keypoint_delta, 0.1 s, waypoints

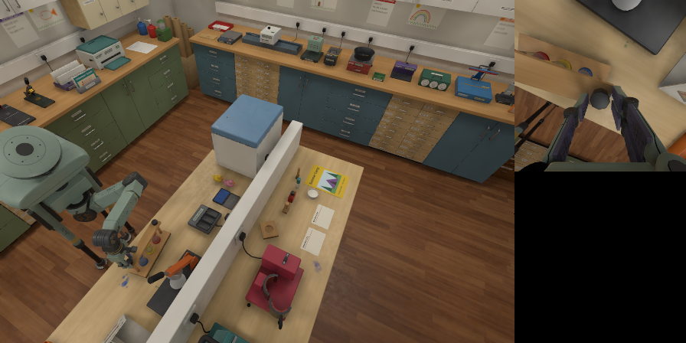R -605 1221 456, 0 100 0, 4 0 -100, 38. Base. Camera 1384, 1 77 64, 100 -1 0

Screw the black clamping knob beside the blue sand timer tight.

R500500500465499487535500514 B500500500
